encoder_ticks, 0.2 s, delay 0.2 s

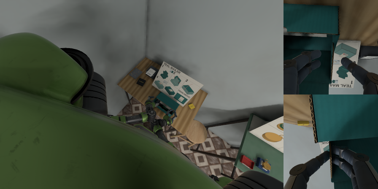R joints -56 -7 66 -77 -98 27, 438 -97 110, 98 -11 -16, 11 99 0, 0, tips 0 -8 145, 12 7 146, -12 5 147. L joints -45 -20 97 -67 -78 -18, 440 102 128, 81 -11 -58, 16 99 4, 41, tips 0 30 145, 12 -28 147, -12 -28 147. Torso joints 791. Base. Camera 83 32 974, 35 22 -91, 53 -85 0
1407,1968,2793,1170,937,2359,0,0,-8,145,12,7,146,-12,5,147,1542,1825,3151,1287,1165,1846,41,0,30,145,12,-28,147,-12,-28,147,791,0,0,2048

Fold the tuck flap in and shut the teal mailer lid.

1409,1970,2792,1176,940,2351,0,0,11,135,12,-11,136,-12,-9,140,1547,1708,3438,1571,1087,1800,40,0,30,145,12,-28,147,-12,-27,147,791,0,0,2048
